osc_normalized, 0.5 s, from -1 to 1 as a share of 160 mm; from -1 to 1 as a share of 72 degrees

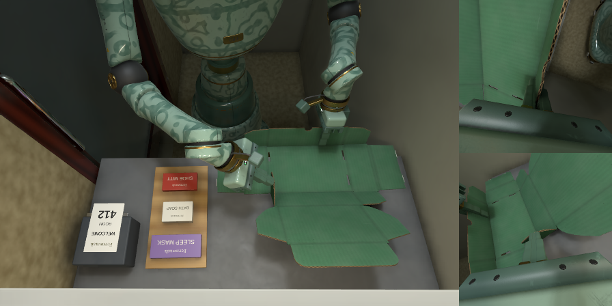R 551 -35 940, 32 63 -71, 89 -46 0, 0. L 458 173 873, 31 -9 -95, -91 27 -32, 3. Base. Camera 761 -179 1597, -42 10 -90, 28 96 -2

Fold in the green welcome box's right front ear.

[-0.611, -0.207, 0.010, 0.000, 0.000, 0.000, 1.00, 0.000, 0.000, 0.000, 0.000, 0.000, 0.000, 0.90, 0.000, 0.000, 0.000]
